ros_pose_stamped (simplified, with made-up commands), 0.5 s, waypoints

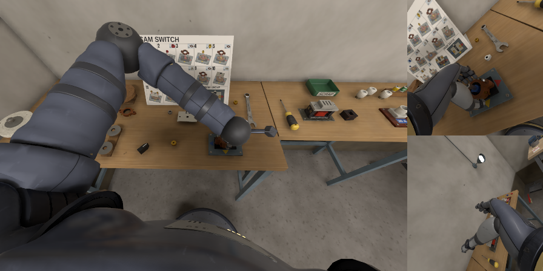R 358 -444 1327, 90 43 -4, 43 -90 0, 96, tips 15 -12 123, 21 106 124, 4 106 125, -13 107 122, -28 104 102. L 443 1 913, 0 0 -100, -97 -24 0, 59, tips 15 -10 124, 21 -84 125, 4 -84 125, -12 -84 121, -27 -84 110. Head 14 56. Camera 119 17 1394, 54 13 -83, 24 -97 0
right_pose: {position: {x: 0.3578, y: -0.4439, z: 1.3273}, orientation: {x: -0.704, y: -0.159, z: -0.675, w: 0.153}}
right_gripper: {position: 0.0960}
right_thumb: {thumb_x: 0.0149, thumb_y: -0.0120, thumb_z: 0.1231}
right_index: {index_x: 0.0211, index_y: 0.1056, index_z: 0.1242}
right_middle: {middle_x: 0.0039, middle_y: 0.1063, middle_z: 0.1253}
right_ring: {ring_x: -0.0125, ring_y: 0.1067, ring_z: 0.1216}
right_little: {little_x: -0.0282, little_y: 0.1044, little_z: 0.1022}
left_pose: {position: {x: 0.4426, y: 0.0008, z: 0.9132}, orientation: {x: -0.786, y: 0.618, z: 0.000, w: 0.002}}
left_gripper: {position: 0.0590}
left_thumb: {thumb_x: 0.0150, thumb_y: -0.0099, thumb_z: 0.1243}
left_index: {index_x: 0.0214, index_y: -0.0838, index_z: 0.1252}
left_middle: {middle_x: 0.0040, middle_y: -0.0839, middle_z: 0.1254}
left_ring: {ring_x: -0.0122, ring_y: -0.0840, ring_z: 0.1213}
left_little: {little_x: -0.0270, little_y: -0.0839, little_z: 0.1097}
head: {pan: 0.242, tilt: 0.978}

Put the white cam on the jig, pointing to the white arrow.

right_pose: {position: {x: 0.3577, y: -0.4438, z: 1.3274}, orientation: {x: -0.704, y: -0.160, z: -0.675, w: 0.153}}
left_pose: {position: {x: 0.4428, y: 0.0006, z: 0.9512}, orientation: {x: -0.786, y: 0.618, z: 0.000, w: 0.002}}
left_gripper: {position: 0.0478}
left_thumb: {thumb_x: 0.0151, thumb_y: -0.0150, thumb_z: 0.1243}
left_index: {index_x: 0.0214, index_y: -0.0794, index_z: 0.1252}
left_middle: {middle_x: 0.0040, middle_y: -0.0745, middle_z: 0.1253}
left_ring: {ring_x: -0.0122, ring_y: -0.0745, ring_z: 0.1212}
left_little: {little_x: -0.0274, little_y: -0.0771, little_z: 0.1094}
head: {pan: 0.240, tilt: 0.978}
